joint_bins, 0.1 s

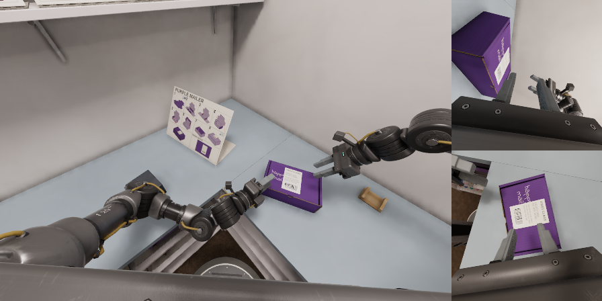R joints 109 67 -119 117 -48 12 -109, 471 -326 189, 16 47 -87, 95 -33 0, 40. L joints 45 11 -107 111 50 -36 -63, 433 -146 159, 64 -76 -9, 5 -7 100, 40. Torso joints 766. Base. Head 3 48. Camera 129 4 661, 67 3 -74, 5 -100 0

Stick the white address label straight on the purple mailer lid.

done
